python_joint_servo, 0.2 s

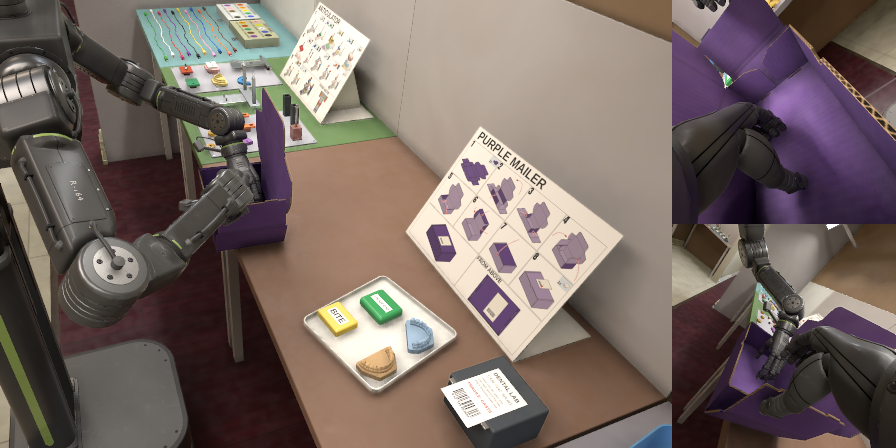R joints 12 65 -38 127 97 -35 -47, 369 -127 143, 11 39 -91, 26 87 41, 58, tips 12 3 105, 18 74 105, 3 74 105, -11 75 103, -23 76 91. L joints 36 33 -62 96 68 -57 -38, 434 39 15, 0 -1 -100, -12 99 -1, 63, tips 12 -4 105, 18 -81 106, 3 -80 105, -11 -81 102, -23 -82 89. Torso joints 772. Base. Camera 164 -1087 807, 35 73 -59, 92 -39 6
right.servo_j([0.218, 1.142, -0.656, 2.209, 1.693, -0.614, -0.825])
right.gripper.move(0.058)
right.move_thumb(0.012, 0.003, 0.105)
right.move_index(0.018, 0.074, 0.105)
right.move_middle(0.003, 0.074, 0.105)
right.move_ring(-0.011, 0.075, 0.103)
right.move_little(-0.023, 0.076, 0.091)
left.servo_j([0.628, 0.577, -1.076, 1.679, 1.193, -0.986, -0.658])
left.gripper.move(0.063)
left.move_thumb(0.012, -0.004, 0.105)
left.move_index(0.018, -0.081, 0.106)
left.move_middle(0.003, -0.080, 0.105)
left.move_ring(-0.011, -0.081, 0.102)
left.move_little(-0.023, -0.082, 0.089)
torso.move(0.772)
base.move(0.000, 0.000, 0.000)

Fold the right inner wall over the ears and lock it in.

right.servo_j([0.367, 1.018, -0.759, 2.240, 1.416, -0.726, -0.536])
right.gripper.move(0.056)
right.move_thumb(0.012, 0.006, 0.105)
right.move_middle(0.004, 0.074, 0.105)
right.move_ring(-0.010, 0.075, 0.103)
right.move_little(-0.024, 0.076, 0.091)
left.servo_j([0.616, 0.579, -1.075, 1.663, 1.207, -0.971, -0.684])
left.gripper.move(0.069)
left.move_thumb(0.013, 0.001, 0.104)
left.move_ring(-0.011, -0.082, 0.102)
